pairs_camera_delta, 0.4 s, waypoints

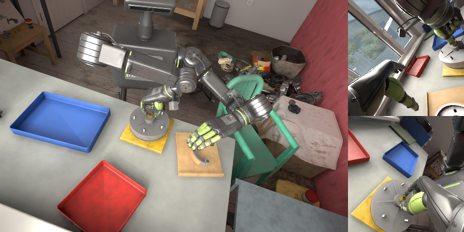R -93 -9 805, -15 63 76, -97 -24 1, 6, tips 16 32 124, 16 60 125, 7 44 65, -10 41 57, -21 41 52. L 94 89 687, -51 75 43, 74 13 66, 96, tips 15 12 123, 21 -106 124, 4 -106 125, -13 -107 122, -28 -104 102. Base. Camera 733, 16 -63 -76

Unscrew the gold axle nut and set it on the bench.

R: position x=-2 y=+0 z=+0 rotation rx=+8.2 ry=-32.2 rz=-38.7 grip=-6 thumb thumb_x=+0 thumb_y=+14 thumb_z=-4 index index_x=+2 index_y=-13 index_z=-4 middle middle_x=+0 middle_y=+0 middle_z=-2 ring ring_x=-1 ring_y=+1 ring_z=-1 little little_x=+0 little_y=+0 little_z=-1 | L: position x=-1 y=+0 z=-1 | base forward=+0 left=+0 turn_left=+0.0
